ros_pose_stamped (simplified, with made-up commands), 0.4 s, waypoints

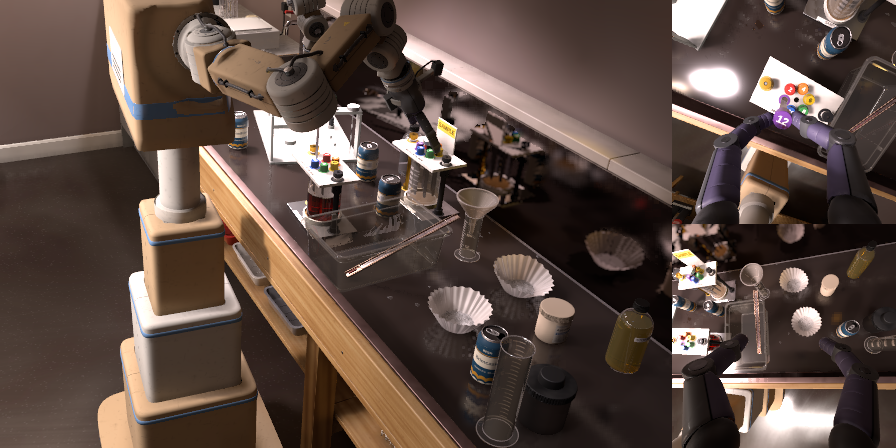R 415 -421 486, 54 17 -82, 3 -98 -18, 84, tips 0 -51 146, 0 50 146. L 403 109 336, 18 11 -98, 53 -85 0, 16, tips 0 15 146, 0 -17 146. Base. Camera -295 -1607 1059, 36 79 -50, 93 -37 7
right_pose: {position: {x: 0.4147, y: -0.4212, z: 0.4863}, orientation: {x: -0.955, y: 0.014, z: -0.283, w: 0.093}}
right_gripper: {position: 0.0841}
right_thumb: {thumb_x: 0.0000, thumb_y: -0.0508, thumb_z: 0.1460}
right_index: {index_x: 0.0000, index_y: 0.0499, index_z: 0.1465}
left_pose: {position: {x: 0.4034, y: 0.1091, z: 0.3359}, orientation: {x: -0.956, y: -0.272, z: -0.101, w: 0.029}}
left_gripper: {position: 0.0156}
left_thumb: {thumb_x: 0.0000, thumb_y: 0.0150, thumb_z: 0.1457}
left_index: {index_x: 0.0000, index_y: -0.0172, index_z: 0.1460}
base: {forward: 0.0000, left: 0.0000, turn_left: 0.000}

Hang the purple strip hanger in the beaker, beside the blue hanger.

right_pose: {position: {x: 0.4148, y: -0.4211, z: 0.4863}, orientation: {x: -0.955, y: 0.013, z: -0.283, w: 0.092}}
right_gripper: {position: 0.0844}
right_index: {index_x: 0.0000, index_y: 0.0501, index_z: 0.1465}
left_pose: {position: {x: 0.4036, y: 0.1091, z: 0.2483}, orientation: {x: -0.956, y: -0.272, z: -0.101, w: 0.029}}
left_gripper: {position: 0.0007}
left_thumb: {thumb_x: 0.0000, thumb_y: -0.0026, thumb_z: 0.1380}
left_index: {index_x: 0.0000, index_y: 0.0078, index_z: 0.1348}
